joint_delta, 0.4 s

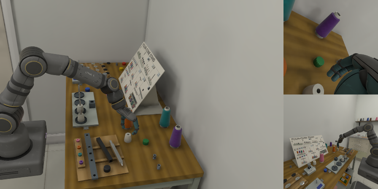R joints 7 21 15 102 -51 45 84, 544 -25 64, 0 0 -100, 71 -70 0, 44, tips 13 11 104, 17 68 105, 3 68 105. Torso joints 382. Base. Camera 314 -892 780, 26 82 -51, 97 -24 10

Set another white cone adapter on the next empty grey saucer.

R495507494508488488519501t500500500i500500500m500500500 B500500500
